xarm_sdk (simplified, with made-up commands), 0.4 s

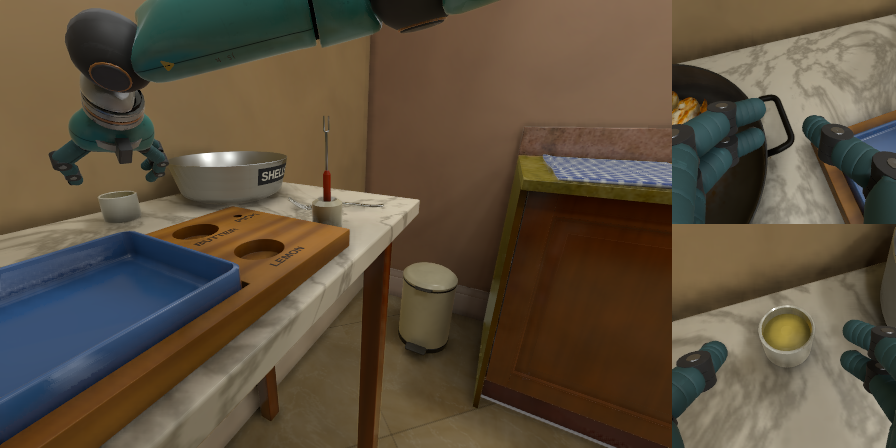R 750 -157 989, 79 -2 -62, -2 -100 0, 79, tips 0 -49 146, 12 48 147, -12 48 146. L 480 214 1118, 76 -10 -64, -12 -99 1, 25, tips 0 22 146, 12 -21 147, -12 -21 147. Base. Head -46 20. Camera 173 -67 1073, 65 -67 -34, -72 -70 0
right.set_servo_cartesian([749.7, -156.5, 988.6, -180.0, -52.0, -1.2])
right.set_gripper_position(535)
right.move_thumb(0.0, -48.7, 145.9)
right.move_index(11.5, 47.9, 147.0)
right.move_middle(-11.5, 47.9, 146.5)
left.set_servo_cartesian([480.1, 213.7, 1118.1, 179.1, -49.9, -6.1])
left.set_gripper_position(171)
left.move_thumb(0.0, 21.6, 145.8)
left.move_index(11.5, -20.6, 146.6)
left.move_middle(-11.5, -21.2, 146.9)
base.move(0.0, 0.0, 0.0)
head.move(-45.9, 20.1)

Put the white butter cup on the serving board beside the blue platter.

right.set_servo_cartesian([781.4, -157.2, 949.6, -180.0, -52.1, -1.2])
right.set_gripper_position(537)
right.move_thumb(0.0, -48.0, 145.8)
right.move_index(11.5, 47.5, 146.9)
right.move_middle(-11.5, 47.4, 146.4)
left.set_servo_cartesian([480.3, 213.7, 1118.1, 179.1, -49.9, -6.1])
left.set_gripper_position(172)
left.move_thumb(0.0, 21.6, 145.9)
left.move_index(11.5, -20.7, 146.7)
base.move(0.0, -0.1, 0.0)
